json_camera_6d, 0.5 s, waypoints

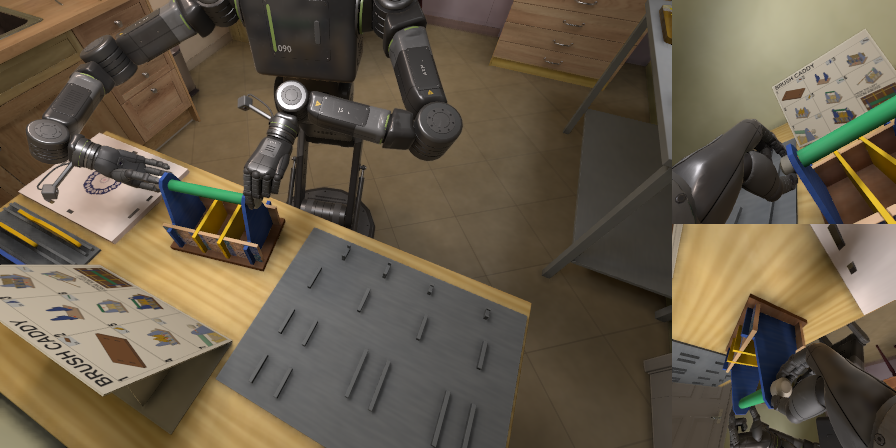R -405 -94 732, 96 22 -17, 13 20 97, 21, tips 15 29 124, 22 64 126, 5 65 125, -12 59 121, -28 60 109. L -175 -53 690, -23 81 53, 24 -48 84, 14, tips 15 -25 124, 15 -64 125, 7 -45 63, -10 -43 56, -22 -42 51. Base. Camera 720, -1 -57 -82
{"right": {"position": [-0.405, -0.094, 0.732], "rotation": [-0.247, 0.955, -0.163, 0.126, 0.198, 0.972], "gripper": 0.021, "thumb": [0.015, 0.029, 0.124], "index": [0.022, 0.064, 0.126], "middle": [0.005, 0.065, 0.125], "ring": [-0.012, 0.059, 0.121], "little": [-0.028, 0.060, 0.109]}, "left": {"position": [-0.175, -0.053, 0.690], "rotation": [-0.942, -0.326, 0.083, 0.242, -0.483, 0.842], "gripper": 0.014, "thumb": [0.015, -0.025, 0.124], "index": [0.015, -0.064, 0.125], "middle": [0.007, -0.045, 0.063], "ring": [-0.010, -0.043, 0.056], "little": [-0.022, -0.042, 0.051]}, "base": [0.000, 0.000, 0.000]}

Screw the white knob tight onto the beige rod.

{"right": {"position": [-0.404, -0.093, 0.733], "rotation": [-0.176, 0.966, 0.188, 0.199, -0.152, 0.968], "gripper": 0.006, "thumb": [0.019, 0.057, 0.113], "index": [0.020, 0.048, 0.120], "middle": [0.005, 0.058, 0.122], "ring": [-0.012, 0.058, 0.121], "little": [-0.028, 0.061, 0.109]}, "left": {"position": [-0.175, -0.052, 0.690], "rotation": [-0.941, -0.327, 0.084, 0.243, -0.482, 0.842], "gripper": 0.000, "thumb": [0.016, -0.045, 0.119], "index": [0.018, -0.043, 0.118], "middle": [0.007, -0.045, 0.063], "ring": [-0.010, -0.043, 0.056], "little": [-0.022, -0.042, 0.051]}, "base": [0.000, 0.000, 0.000]}
